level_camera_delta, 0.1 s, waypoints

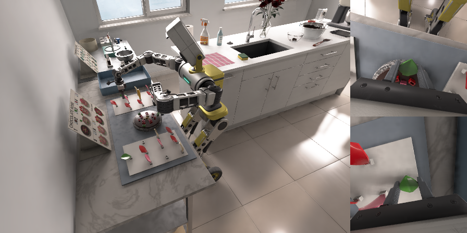R -481 851 1297, -1 100 1, -37 -1 93, 44. L -144 832 1038, 3 100 2, 38 1 -92, 44. Base. Camera 895, -3 65 76, 100 5 0

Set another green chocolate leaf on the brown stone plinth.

R500488499500500500496 L500500500500501499496 B500500500
